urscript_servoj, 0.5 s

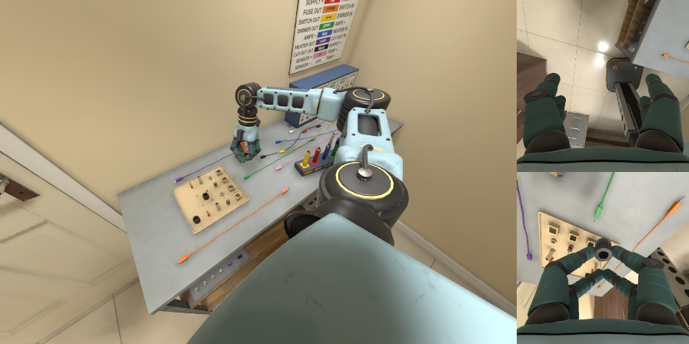R joints 79 81 -84 98 -78 84 4, 429 -392 158, -4 24 -97, -98 -19 0, 17, tips 18 -16 130, 19 17 131, -19 6 127, -19 -5 127. L joints 136 67 -115 118 -67 98 -41, 390 269 328, 0 0 -100, 0 -100 0, 112, tips 19 66 131, 19 -66 131, -19 -66 131, -19 66 131. Torso joints 721. Base. Head -52 50. Camera 101 -61 617, 40 -51 -76, -78 -62 0
servoj([1.3776, 1.4206, -1.4656, 1.7041, -1.3615, 1.4644, 0.0644]) # right
rq_move(216) # right
set_thumb([0.018, -0.016, 0.130]) # right
set_index([0.019, 0.017, 0.131]) # right
set_middle([-0.019, 0.006, 0.127]) # right
set_ring([-0.019, -0.005, 0.127]) # right
servoj([2.3697, 1.1631, -2.0054, 2.0513, -1.1620, 1.7079, -0.7211]) # left
rq_move(0) # left
set_thumb([0.019, 0.066, 0.131]) # left
set_index([0.019, -0.066, 0.131]) # left
set_middle([-0.019, -0.066, 0.131]) # left
set_ring([-0.019, 0.066, 0.131]) # left
set_torso([0.721])
set_base([0.000, 0.000, 0.0000])
set_head([-0.9011, 0.8644])

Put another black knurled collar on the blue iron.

servoj([1.3741, 1.7027, -1.4109, 1.6700, -1.3158, 1.6043, -0.2857]) # right
rq_move(250) # right
set_thumb([0.018, -0.002, 0.125]) # right
set_index([0.019, -0.006, 0.121]) # right
set_middle([-0.019, -0.004, 0.122]) # right
set_ring([-0.019, 0.005, 0.122]) # right
servoj([2.3692, 1.1617, -2.0057, 2.0504, -1.1629, 1.7075, -0.7212]) # left
set_head([-0.8990, 0.8646])
